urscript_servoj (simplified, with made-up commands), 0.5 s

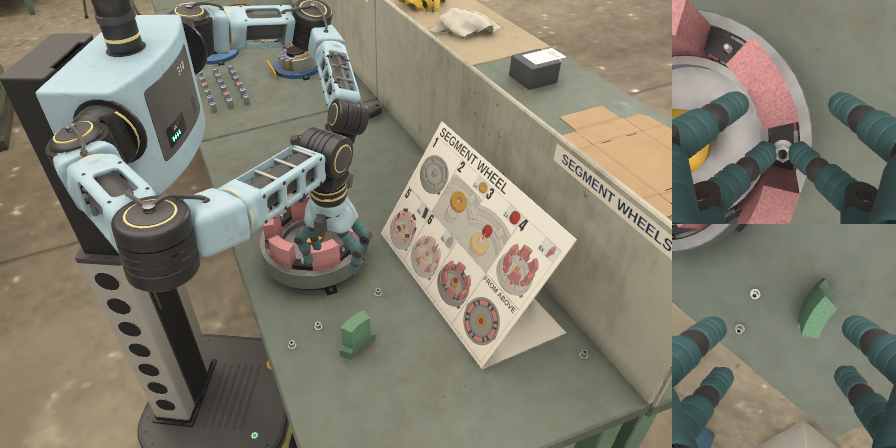R joints 97 50 -101 114 -88 83 -104, 430 -173 204, 0 0 -100, 97 -22 0, 69, tips 19 -42 131, 19 43 131, -19 42 131, -19 -43 131. L joints 81 38 -102 107 101 -85 -24, 329 114 120, -43 1 -90, 3 100 0, 47, tips 19 34 131, 19 -29 131, -19 -12 131, -19 10 131. Torso joints 776. Base. Camera 591 -900 919, -16 74 -65, 99 15 -7
right: servoj([1.6893, 0.8784, -1.7614, 1.9889, -1.5419, 1.4502, -1.8132])
right: rq_move(97)
right: set_thumb([0.019, -0.042, 0.131])
right: set_index([0.019, 0.043, 0.131])
right: set_middle([-0.019, 0.042, 0.131])
right: set_ring([-0.019, -0.043, 0.131])
left: servoj([1.4145, 0.6558, -1.7796, 1.8632, 1.7711, -1.4840, -0.4225])
left: rq_move(147)
left: set_thumb([0.019, 0.034, 0.131])
left: set_index([0.019, -0.029, 0.131])
left: set_middle([-0.019, -0.012, 0.131])
left: set_ring([-0.019, 0.010, 0.131])
set_torso([0.776])
set_base([0.000, 0.000, 0.0000])

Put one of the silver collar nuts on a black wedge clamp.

right: servoj([1.6899, 0.8784, -1.7609, 1.9889, -1.5410, 1.4510, -1.8132])
right: rq_move(98)
right: set_thumb([0.019, -0.043, 0.131])
right: set_middle([-0.019, 0.043, 0.131])
left: servoj([1.4064, 0.6428, -1.8131, 1.8433, 1.7576, -1.4489, -0.4355])
left: set_thumb([0.019, 0.035, 0.131])
left: set_middle([-0.019, -0.007, 0.129])
left: set_ring([-0.019, 0.005, 0.129])
